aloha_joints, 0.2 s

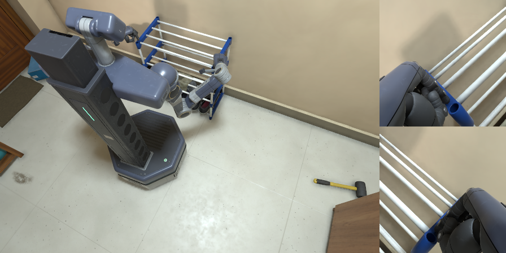R joints 20 19 29 111 50 -94 -45, 467 -326 610, 43 22 -88, 84 25 48, 0, tips 21 44 81, 18 47 124, 6 43 75, -10 40 66, -23 38 60. L joints 60 26 -43 107 59 -70 -29, 519 222 610, 38 -29 -88, -78 41 -48, 0, tips 21 -44 81, 16 -53 126, 6 -44 74, -10 -40 66, -22 -39 60. Torso joints 204. Base. Camera -450 -563 1586, 43 21 -88, 35 -93 -5
[1.046, 0.456, -0.754, 1.869, 1.032, -1.224, -0.502, 0.00, 0.021, -0.044, 0.081, 0.016, -0.053, 0.126, 0.006, -0.044, 0.074, -0.010, -0.040, 0.066, -0.022, -0.039, 0.060, 0.341, 0.340, 0.501, 1.940, 0.871, -1.641, -0.785, 0.00, 0.021, 0.044, 0.081, 0.018, 0.047, 0.124, 0.006, 0.043, 0.075, -0.010, 0.040, 0.066, -0.023, 0.038, 0.060, 0.204, 0.000, 0.000, 0.000]

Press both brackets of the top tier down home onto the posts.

[1.037, 0.453, -0.765, 1.845, 1.011, -1.231, -0.502, 0.00, 0.021, -0.044, 0.081, 0.018, -0.043, 0.122, 0.007, -0.043, 0.074, -0.010, -0.040, 0.067, -0.022, -0.038, 0.061, 0.337, 0.333, 0.497, 1.921, 0.850, -1.640, -0.791, 0.00, 0.022, 0.044, 0.081, 0.019, 0.041, 0.121, 0.006, 0.043, 0.075, -0.010, 0.040, 0.066, -0.022, 0.038, 0.061, 0.202, 0.000, 0.000, 0.000]
